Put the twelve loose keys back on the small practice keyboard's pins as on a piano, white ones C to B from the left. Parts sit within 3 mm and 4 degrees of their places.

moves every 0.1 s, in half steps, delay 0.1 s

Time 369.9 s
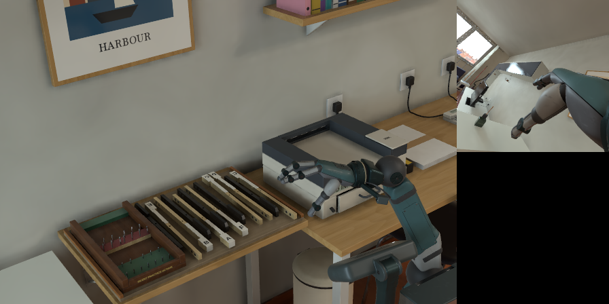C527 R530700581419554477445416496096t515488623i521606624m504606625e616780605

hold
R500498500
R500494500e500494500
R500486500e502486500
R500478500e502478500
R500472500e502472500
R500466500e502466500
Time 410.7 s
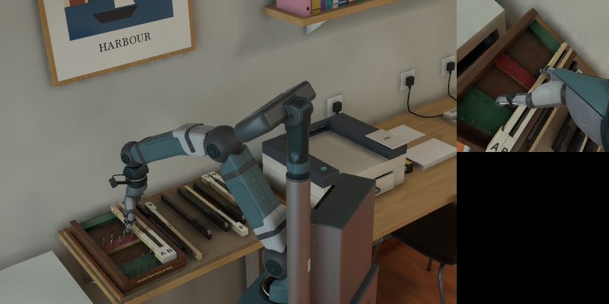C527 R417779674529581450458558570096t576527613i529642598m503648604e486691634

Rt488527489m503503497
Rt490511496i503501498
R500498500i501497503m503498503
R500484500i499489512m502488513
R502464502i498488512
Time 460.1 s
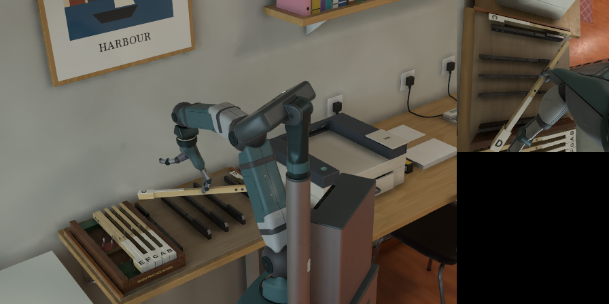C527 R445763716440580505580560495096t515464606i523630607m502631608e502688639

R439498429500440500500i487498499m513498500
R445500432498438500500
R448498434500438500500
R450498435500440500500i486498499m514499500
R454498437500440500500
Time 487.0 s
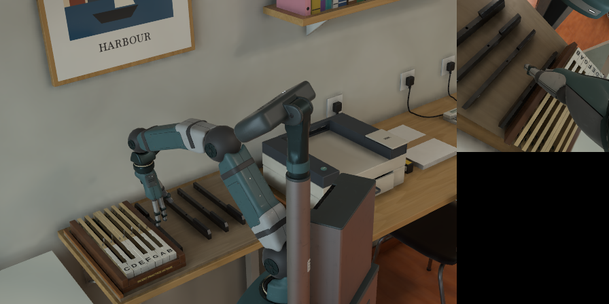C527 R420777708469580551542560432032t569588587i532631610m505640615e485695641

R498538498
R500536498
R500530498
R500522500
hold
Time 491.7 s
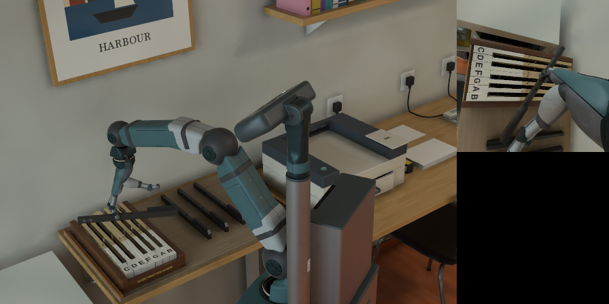C527 R417763679560580494420560508096t515463606i523629607m503630608e483693634

R449508463500564500500
R445508464500564500500i485498500m516499500
R441508466500564500500
R439506470500562500500i485497500m516498500
R444510474500556502500
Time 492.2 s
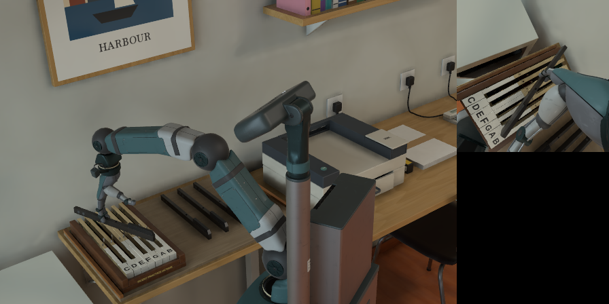C527 R403765668548580463437561549096t515463606i523631607m503631608e476697633

R452514481500546502500i484497499
R467518487500532502500m517498499
R482520494500516500500i483497499
R494516497500506500500m517498499
hold
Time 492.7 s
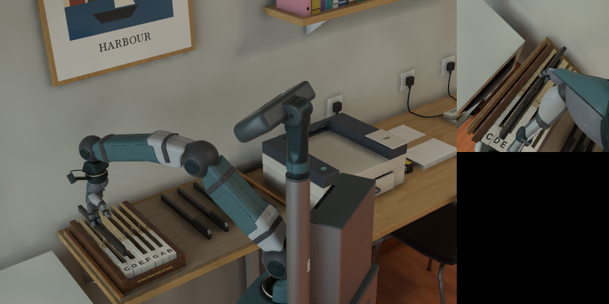C527 R392768663532580449458560568096t515463606i523630607m503630608e470701633

Ri482497499m518498499
hold
hold
R502506500502500504500i481497499m519498499
R504510500503500506500
R504510500503500506500
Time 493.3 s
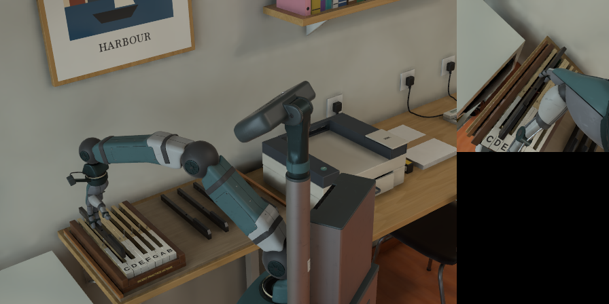C527 R392770663531580449458560568096t515463606i523630607m503630608e471701633

R502510500i480496499
R500510500m520498499
R500510500
R500508500
R500508500i479496499
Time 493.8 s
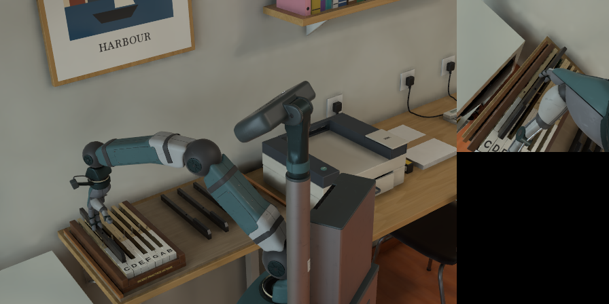C527 R392773663529582450456558569096t515463606i523630607m503630608e472700632

R500506500m521498499
Ri479495499
Ri478495499
hold
Rm522498498
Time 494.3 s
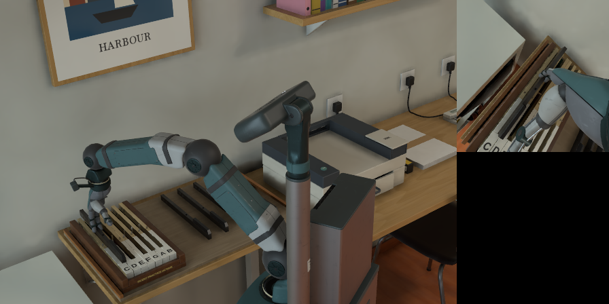C527 R392774663529582450456558569096t515463606i523630607m503630608e472700632

Ri477495498
R500504500498498498500
R500508500498498496500
R498510502498498496500m523498498
R500508502498500496500i476495498
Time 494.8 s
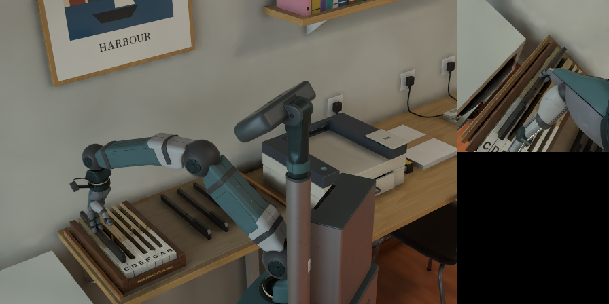C527 R392775663531581450457559568096t515463606i523630607m503630608e471701633

R500504502i476495499
Rm524497498
Ri475494499
hold
Ri498500500m501500500
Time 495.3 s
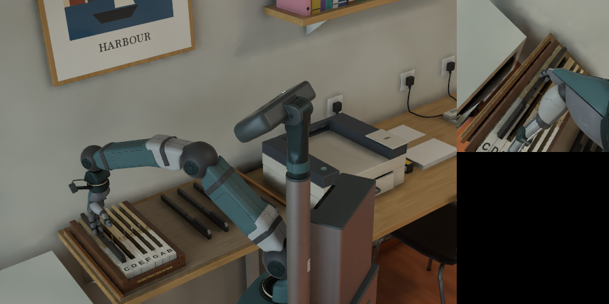C527 R392776663532580449458560568096t515463606i523630607m503630608e470702634

Rt511510507i500503498m501502500
Rt543539513i504508494m502510500
Rt560575502i505512490m503519496
Rt544601478i506511491m503523491
Rt518583469i507506494m503522487
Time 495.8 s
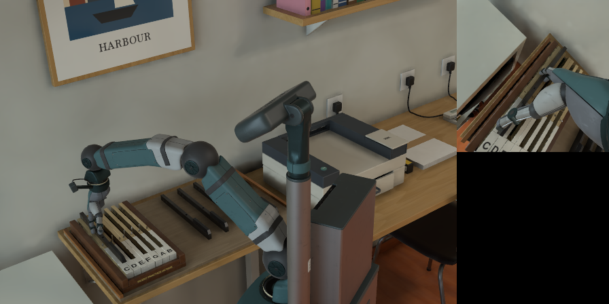C527 R392775663531580449457560568096t558499618i527638601m502635611e470702633

Rt495551477i505504495
Rt489523489m504509490
Rt491510497i501502498m504506493
Rt495505498m504504494
R500504502t498502499m504503496
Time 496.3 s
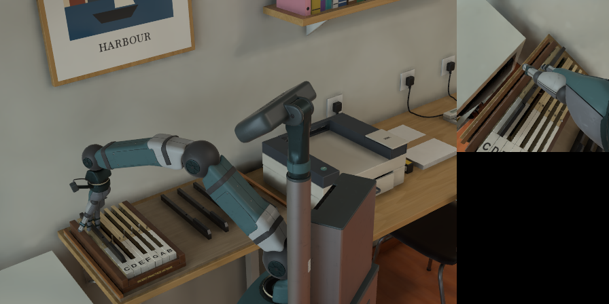C527 R392775663530581449457559568051t571586587i534646593m504657598e470701633

R500490502m505502497
R502476498
R504476478
R506486460m503500500
R506508464m502499502
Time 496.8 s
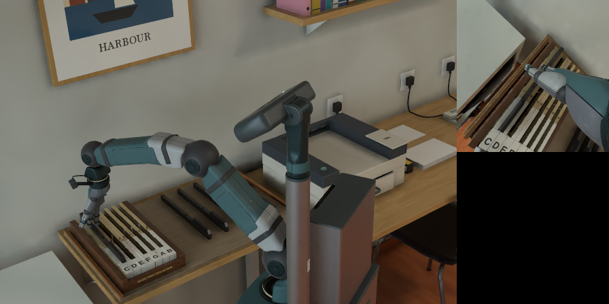C527 R393772662531580449458560568050t569588586i534646593m506660593e471701633

R506522482m499498503
R505524494m497498503
R504518496
R504510498m498499502
hold
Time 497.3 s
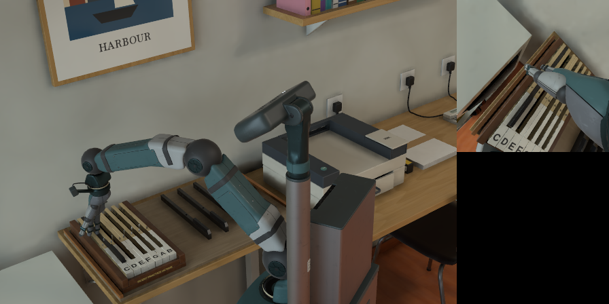C527 R394775657532580449457560568050t569588586i534646593m507659595e472699630

hold
Rm498497504
R502504500i499495506m498492510
R504488502i498489512m499486516
R510472505m499487515
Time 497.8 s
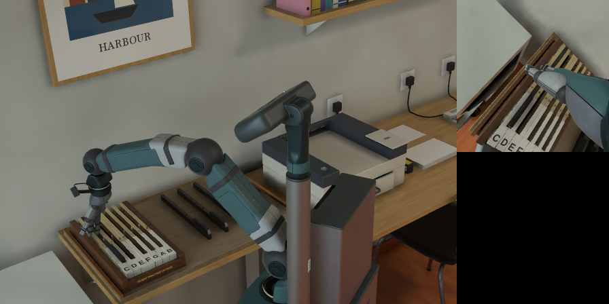C527 R394775657531581450456559568048t569588586i534643597m506657598e473698630

R530464523i499489510m500488512
R552468543i500495505m500496503
R568482561i500496503m500496503
R576496566i500499500m500499500
R578504568t499501500i499497502m500495504
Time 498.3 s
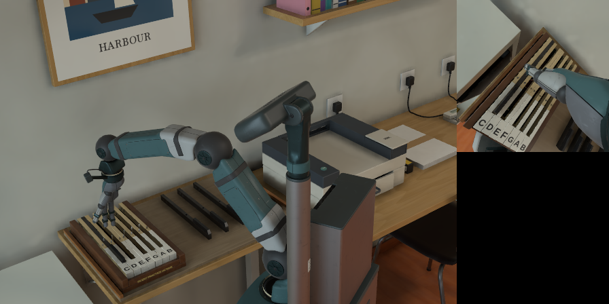C527 R405769666532580449457560568034t569588586i532631609m506642613e479694631

R578504566t497503499i499491506m500490507
R578504566t501500500i500500501m500499501
R580506568t501499500
R580506568500502500500i500504497m500504497
R578504568
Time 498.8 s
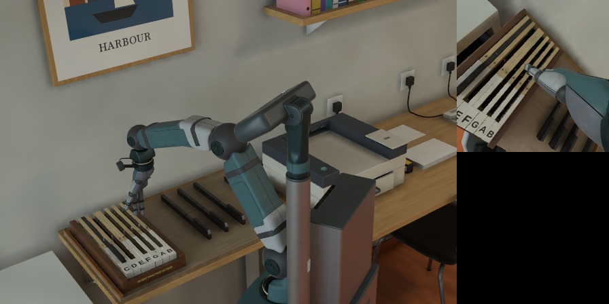C527 R426770683532580449458560568031t568588586i532630610m506639616e489690635

R578504566
R578506566
R574508564
R570508561
R557514550
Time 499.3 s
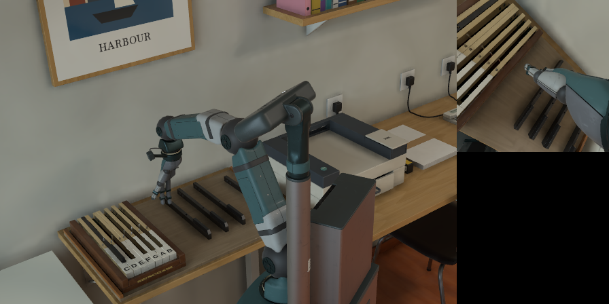C527 R446771700531580449458560568032t569588586i532630609m506639615e496689640

R545522537
R524524521
R511522509
R502514502
hold
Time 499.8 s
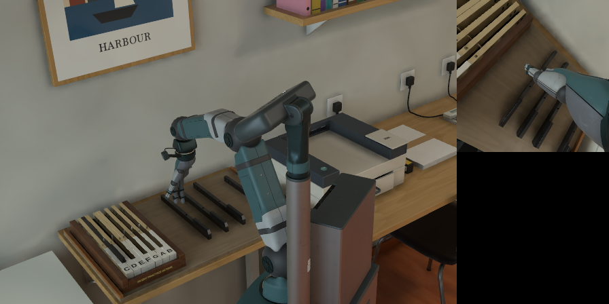C527 R454776706531580449458560568032t569588586i532630609m506639615e499691644

hold
hold
R498514502
R498528504
R498538504
R500536500
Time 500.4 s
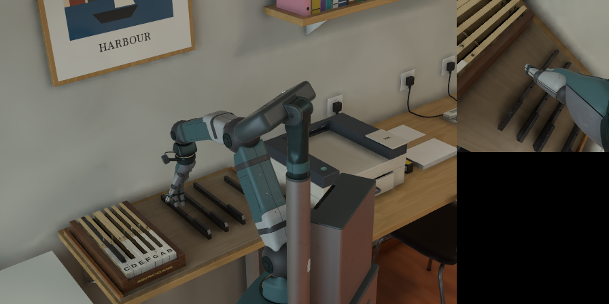C527 R454780707531580449458560568032t569588586i532630609m506639615e498691645

R500530500
R500522500
hold
hold
R500502500
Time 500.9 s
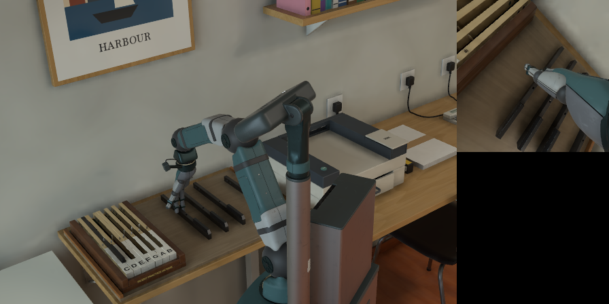C527 R454786707531580449458560568032t569588586i532630609m506639615e497693647

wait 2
Rt507489506i499500500
Rt509454523i495500499m499498499
Rt488418531i492500498m499495498
Rt451399518i494501497m499494495
Rt443424502i496500499m500494494
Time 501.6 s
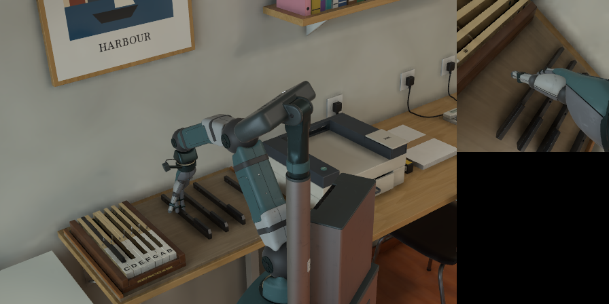C527 R453786707531580449458560568072t576545609i528629609m504636615e497693647

Rt460458491i496500499m501496496
Rt479480489i496500500m501498496
Rt490491493i495500499m502500497
Rt497495495i494500500
Rt499498497i494500500m503500499
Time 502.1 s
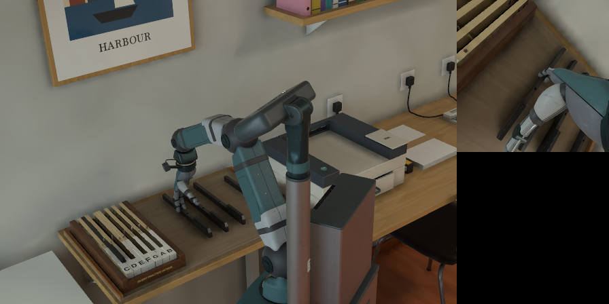C527 R453786707531580449458560568096t517465610i525630607m502630608e497693647

Rt499499498i493499500m504500499
R500498500m505500500
R500480500i493498500
R500458500m506500501
R498432498i493499501m507500501
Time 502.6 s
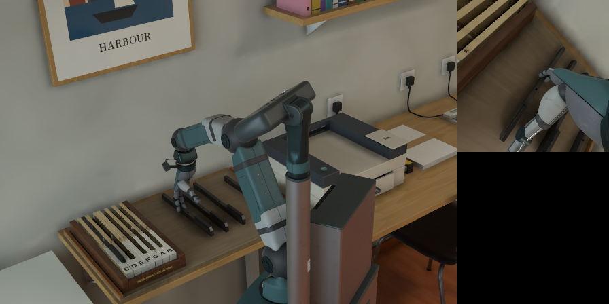C527 R453785707531580449458560568096t516464606i523630606m501630607e497693647

R493416493
R470420479i492499501m508500501
R446440460
R427468446m509500500
R420486440i491499500
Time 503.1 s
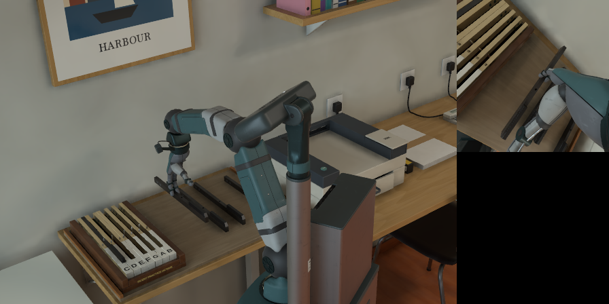C527 R448767703531580449458560568096t516464606i523630607m502631608e498690641

R416498437m509499500
R416500439i491498499m510499500
R416500439i490498499
R418500437
R416500437m511499500
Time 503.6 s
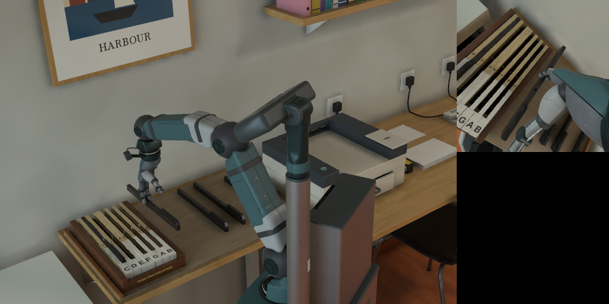C527 R426766688532580449458560568096t516464606i523629607m502630608e490691637

R416500439i489499500
R419502442
R425502444m512499500
R437504451i488499499
R449510463
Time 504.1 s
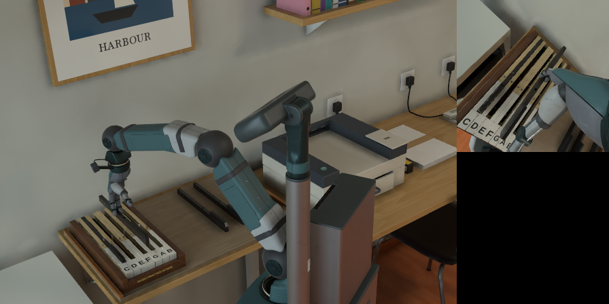C527 R405766673532580449458560568096t516464606i523630607m502630608e479696635

R468516477m513499499
R485518488i487499499
R496514498
R500506500m514499500
Ri486498499
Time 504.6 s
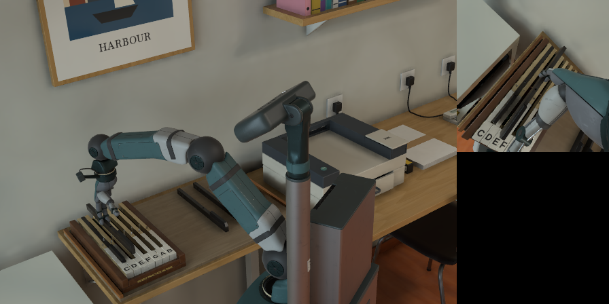C527 R398769667532580449458560568096t516464606i523630607m502631608e474699634

Rm514498500
hold
Ri485498500m515498500
hold
hold
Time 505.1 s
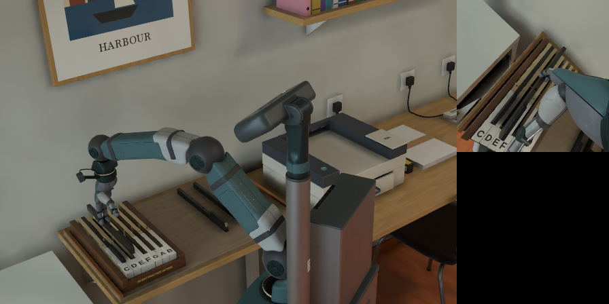C527 R398770667531580449458560568096t516464606i523630607m503630608e474699634

Ri484498499m516498500
Ri484497499
R502504500502500504500
R504508500505500509500i483497499m517498500
R504508500
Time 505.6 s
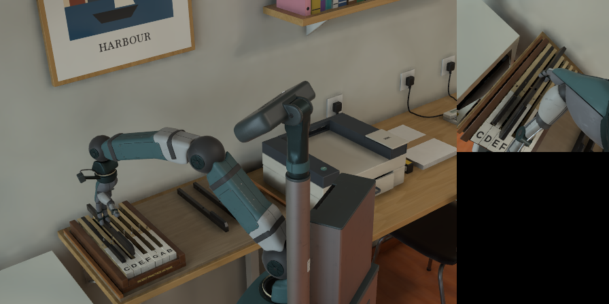C527 R398770667530581449457559569096t516464606i523630607m503630608e474698634

R502504500502500504500
R500506500i482498498
R500508500m518498499
R500508500
R500510502i481497498
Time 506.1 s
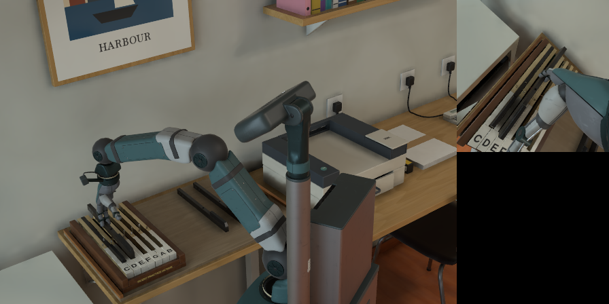C527 R398772667528582451456557569096t516464606i523630607m503630608e476697633

R500508500
R500508500m519498500
R500506500i480497499
hold
Rm520498499
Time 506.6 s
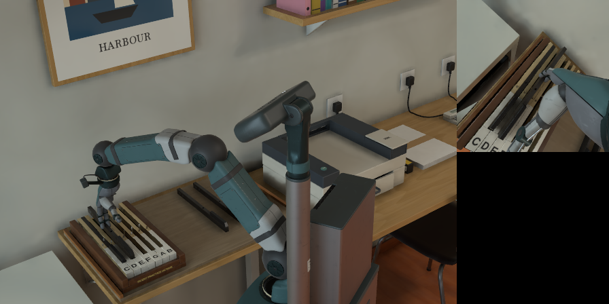C527 R398774667528582451456557569096t516464606i523630607m503630608e476697633

Ri479497499
hold
R500504500
R498510502498500498500m521497499
R498512502498500496500i478496498
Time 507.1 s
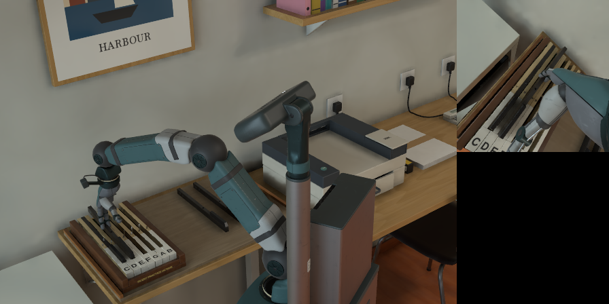C527 R398775667528582450456557569096t516464606i523630607m503631608e476697633

R500510504498500496500
Ri478496497m522497499
Ri477496497
hold
hold
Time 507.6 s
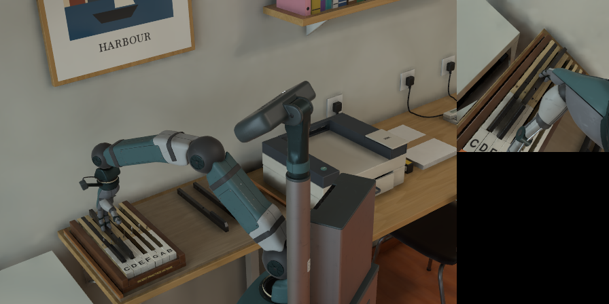C527 R398776668530581450457559569096t516464606i523630607m503630608e474699634

Ri476496498m523497499
Rt502502501i499501500m501501500
Rt523519511i502505497m501505500
Rt552553510i504509494m502514498
R500502500t558588493i505514489m503522494
Rt532600472i505512489m503522491
Rt505571473i506506492m503520486
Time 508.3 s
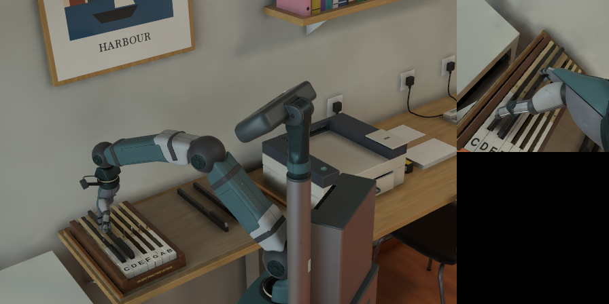C527 R398775667529582450456558569096t568512616i528640601m503637611e475698634

Rm503513488
Rt490515494i503501498m503508491
Rt494507496m502505494
R498498500t496505497
R500482502497500494500m502502497
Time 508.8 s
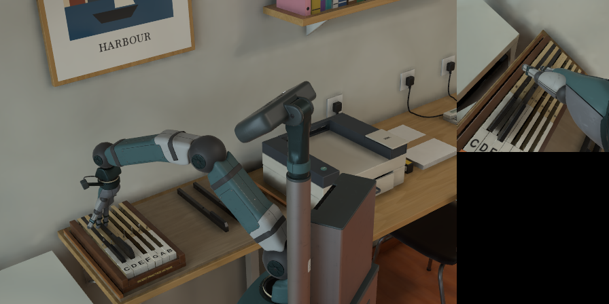C527 R398776668529582450457557569050t570586588i534644596m505658597e475698634

R503474492
R505476470m501499501
R506492458498498498500m499498503
R505512468
R504524484m499500500
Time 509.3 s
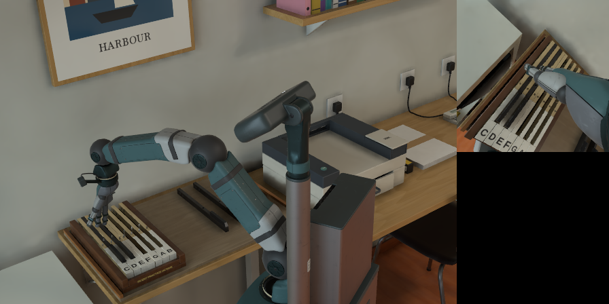C527 R399771663531580449458560568048t569588586i534644596m507657597e476697632

R505524494
R504516496
hold
hold
Rm500499501
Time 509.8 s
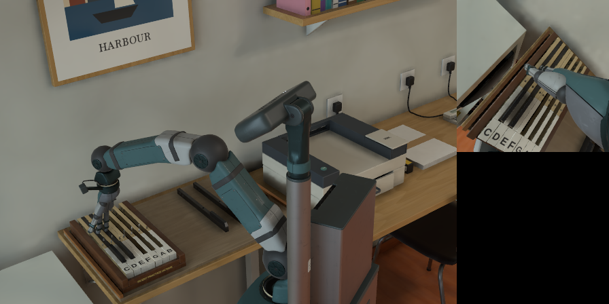C527 R400775661531581449457559568048t569588586i534644596m506658597e476696631

hold
R502498500i499492508m500488513
R504482500i499491510m500487513
R517468512i499493507
R539464530i499494504m500494505
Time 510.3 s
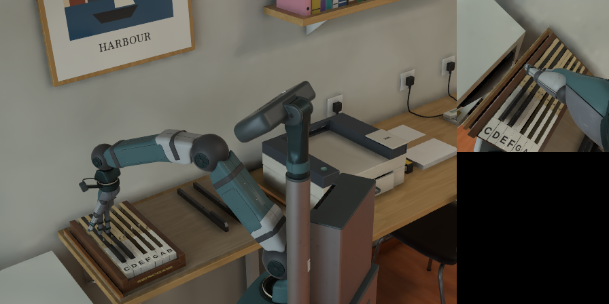C527 R400773661531580449457559568037t569588586i533635606m506645612e477695630

R559472550i501506493m500508492
R572488562t499501500i500504496m500505495
R576500566t497502499i500500499m500498501
R578504568500500500500t495503499i499493505m500490507
R578504566t496503499m500493505
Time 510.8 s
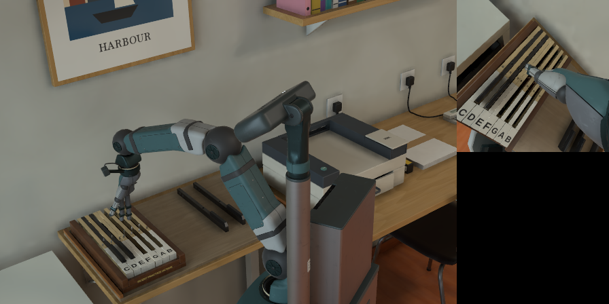C527 R416769674531580449458560568031t567589586i532630610m506640616e485691633

R580504566t495503499i500497501m500495502
R578504566t496503499i500497500m500496501
R578504568t497502499i500498500m500496501
R578504566t498501499i499495501m500494501
R578506566t508495502i501508494m500511492
